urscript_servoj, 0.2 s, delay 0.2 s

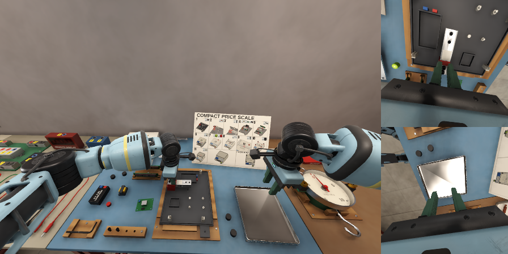R joints 95 59 -84 120 -92 92 150, 388 -265 185, 0 1 -100, 100 1 0, 33. L joints 86 24 -88 89 77 -85 -26, 472 90 81, -1 -1 -100, -100 3 0, 14. Torso joints 506. Base. Camera 117 3 601, 84 3 -55, 3 -100 0
servoj([1.6494, 1.0237, -1.4640, 2.0932, -1.6081, 1.6053, 2.6256]) # right
rq_move(178) # right
servoj([1.4966, 0.4151, -1.5417, 1.5601, 1.3453, -1.4900, -0.4484]) # left
rq_move(224) # left
set_torso([0.506])
set_base([0.000, 0.000, 0.0000])

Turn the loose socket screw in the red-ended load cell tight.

rq_move(179) # right
servoj([1.4704, 0.4091, -1.5034, 1.5455, 1.3180, -1.5173, 0.1567]) # left
set_base([0.000, 0.000, 0.0001])
